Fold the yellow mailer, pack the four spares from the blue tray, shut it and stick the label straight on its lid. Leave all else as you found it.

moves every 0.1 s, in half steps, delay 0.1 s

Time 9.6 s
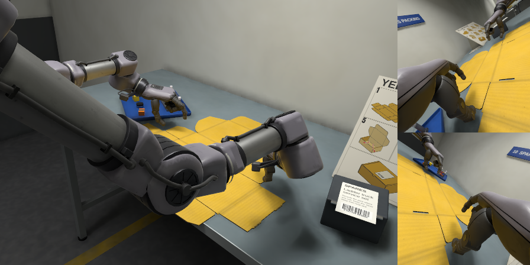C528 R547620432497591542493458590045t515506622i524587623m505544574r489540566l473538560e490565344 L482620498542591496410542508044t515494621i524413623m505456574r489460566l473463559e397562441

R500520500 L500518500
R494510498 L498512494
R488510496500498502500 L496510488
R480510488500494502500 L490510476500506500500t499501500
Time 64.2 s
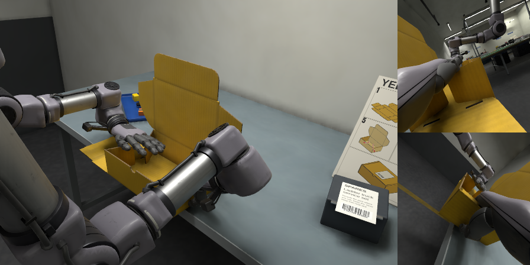C528 R498624400488596524431475568003t513541621i521558624m505559624r488561621l467572609e462584321 L459625433526576441438560551027t552395574i530359600m505347602r480356598l456377585e386577417

R484546492492502508500 Ll501502502
hold
Ll501502502
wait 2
R486534492498502514500
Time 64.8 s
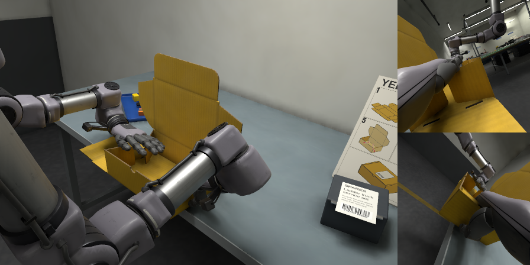C528 R498624400489597523431476568003t513541621i521558624m505559624r488561621l467572609e462584321 L459625433526576441438560551027t552395574i530359600m505347602r480356598l456379586e386577417

R488524492502502516500
R490518494502502514500
R490512496502502510500
R492506498502504508500 Ll500500501
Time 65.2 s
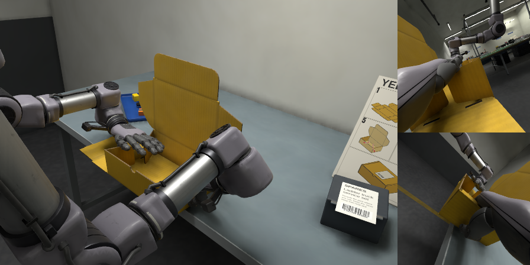C528 R498624400486596524431473567003t512540622i521557624m505559624r488561621l467573609e463584320 L458625433526576441438560551027t551395574i530359600m505347602r480356598l456379586e386577417

R494500500502504504500
R492498502500504496500
R492498502498504486500 Ll500500501
R492498504496504478500 Ll501501501
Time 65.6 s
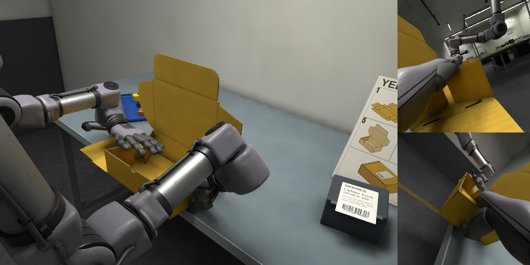C528 R498624400493597523431479569003t513540622i521558624m505559624r488561621l467570609e460585322 L458624433526576441438560551027t551395574i530359599m505347602r480356598l456377585e386577417

R492498504494504476500
R494498504496502484500i499483492r500496499l500498500 Ll501502502
Lt502500500
Lt504501500l500500499
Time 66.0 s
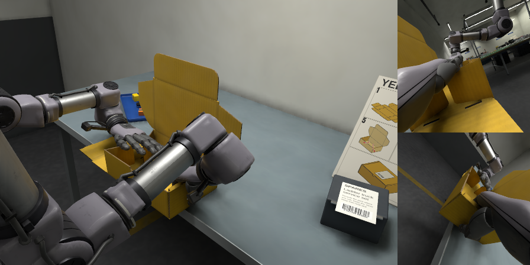C528 R498623400505598519430490571003t513540622i521557624m505559624r488561621l468568609e453585325 L458624433526576441438560551027t552395574i530358599m505347602r480356598l456380588e386577417

Lt503501500
Rl500498500 Lt502501500l500499498
Lt502501500l500498497
Ll500498497
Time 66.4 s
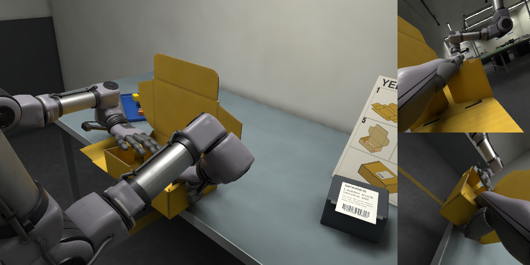C528 R498624400505598519430490571003t513540622i521557624m505559624r488561621l468566609e453585325 L458624433526576441438560551028t556396574i530358599m505347602r480356598l456380588e386577417

Lt501500500l500498496
R496500502502500502500 Ll500498496
R498500502506500512500 Ll500497495
R500500500508498522500 Ll500497494
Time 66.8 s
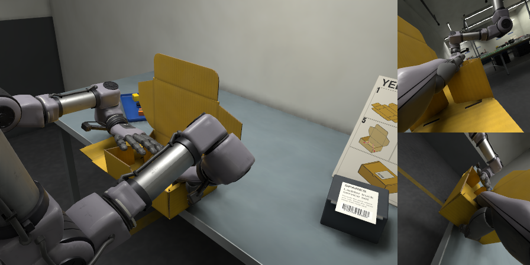C528 R498624400501598521430486570003t513540622i521557624m505559624r488561621l468566609e455585323 L458624433526576441438560551029t557396574i530358599m505347602r480356598l456378586e386577417

R500500498506498526500 Ll500497494
R498502498504498522500 Ll500497494
R496508498502498516500 Ll500497494
R492516496502500512500 Ll500497494
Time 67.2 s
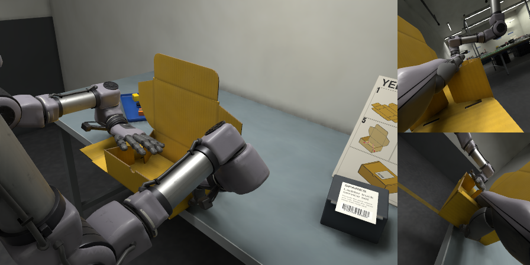C528 R498624400488596523431475568003t512539622i521557624m505558624r488561621l467568609e462584321 L458624433526576441438560551029t557396574i530358599m505347602r480356598l455375582e386577417

R492524494500500510500 Ll500498494
R490532494496502510500 Ll500498494
R488538492494502510500r500496499l500498500 Lt499500500l500499496
R486544490494502508500 Li500498497l501501499
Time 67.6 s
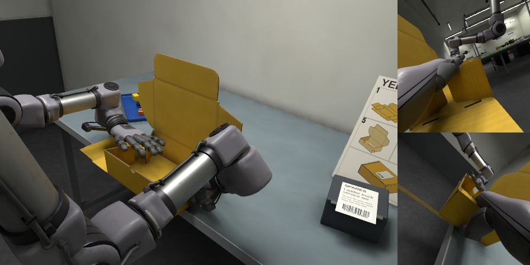C528 R498624400487596524430474567003t512540622i521557624m505559624r488561621l467570609e463584321 L458625433525576440438560550028t556396574i530358599m505347602r480356598l454372574e386577417

Lt499500500
Rl500498500 Ll501502503
Lt498500501l501502504
Ll501502505
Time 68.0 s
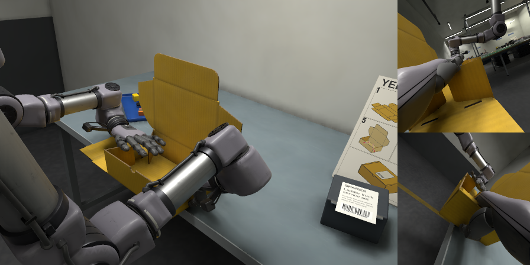C528 R498624400488596524430475567003t512541621i521558624m505559624r488561621l467571609e462584321 L458625433525576440438560550028t555396574i530359600m505347602r480356598l455373575e386577417

Ll501502506
Lt499499500l501502506
R484544492490504508500 Ll501503505
R484544492488504504500 Lt501500500
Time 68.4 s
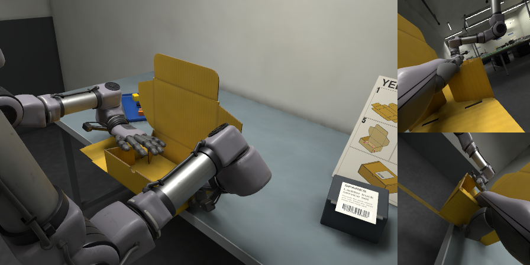C528 R498624400489597523431476568003t512541621i521558624m505559624r488561621l467572609e462584321 L459625433525576440438560550028t554396575i530359600m505347602r480356598l455375580e386577417

R482544492488502502500 Lt501500500l501502503
R482546492486502502500 Lt501501500l501502504
R482546492486502502500 Lt502501500l501503505
Lt501500500l501503504
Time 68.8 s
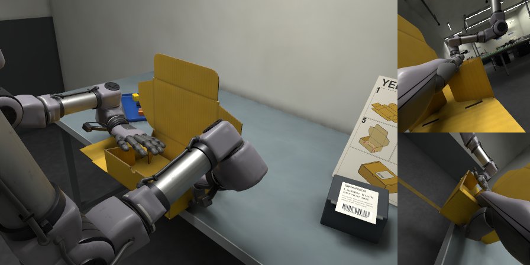C528 R498625399493598518430482569002t512542621i521558624m505560624r488561621l467571609e460584324 L459625433526576440438560550028t555396574i530359600m505347602r480356598l455376583e386577417

R482544492490502504500 Ll501504505
Ll501504505
Lt500500499
Lt499500500l501503504
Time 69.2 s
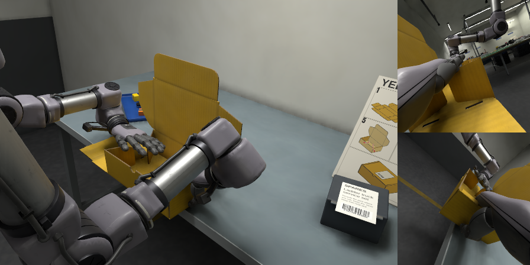C528 R498625400493598517430483570003t512542621i521558624m505560624r488561621l467570609e459584325 L459625433526576440439561550028t557396574i530359600m505347602r480356598l456379586e386577417

R482544490496502506500t507528486i499483494m500491497l500498500 Ll501502503
R484542490498502508500t506524489i499486495m500492498r500496499 L486518492492500508500t499500501
R486540488502500512500t506522491i499487496m500493498 L488520492494500506500t499499500
R486538488504500514500t506520492i499489496m500494498r500497499 L488522494494500504500l501502502
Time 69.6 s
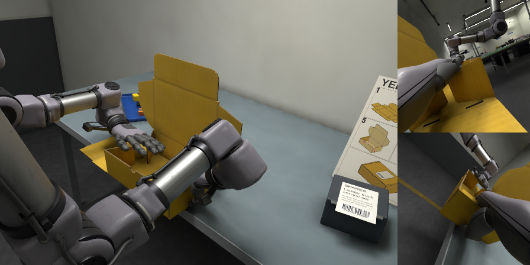C528 R498625400491598519430480569003t512540621i521558624m505559624r488561621l467570609e461584323 L459625433527576441439561551028t556396574i530359600m505347602r480356598l456379587e386577417

R486536488502502514500t506519492i499490496m500495498l500499501 L490522494494500504500
R486536488500504512500t505519492 L490522494496500506500t499500500l501501501
Rt505519493i499491497m500496498 L492522494494498506500t500500501
Rt505518493i499492497l500498500 L490522492492498506500t499500501
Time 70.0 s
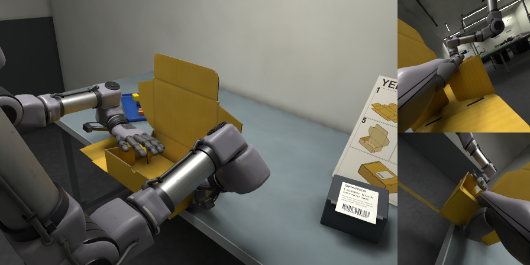C528 R498625400488597521430477568004t512539622i521557624m505558624r488560621l466574609e462584322 L459625434528578443440560553028t555396574i530359600m505347602r480356598l456379587e386577417

Rt505518494l500499500 Ll501500500
Rt505517494 L488520492t501501500
Lt501500500
Ri499492497 Lt500501500
